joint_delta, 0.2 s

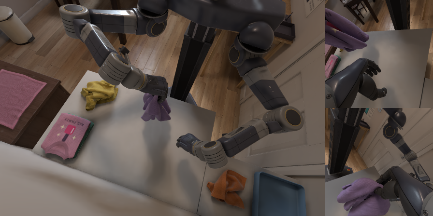R joints 40 103 -79 92 142 -84 -69, 368 -65 1078, -3 6 -100, -56 82 7, 0, tips 14 38 125, 23 51 126, 4 52 126, -13 47 121, -27 49 109. L joints 37 83 -88 77 105 -88 -86, 480 160 903, 15 21 -97, 56 79 26, 49, tips 15 -15 124, 21 -79 125, 4 -79 125, -13 -80 122, -28 -82 109. Torso joints 547. Base. Camera 657 34 1615, -41 -9 -91, -37 92 7

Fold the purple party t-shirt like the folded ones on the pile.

R522487509509490511533500t502516495i498491496m500495498r500500500l500501500 L500500500499500500500500t500500500i500500500m500500500r500500500l500500500 B500500500
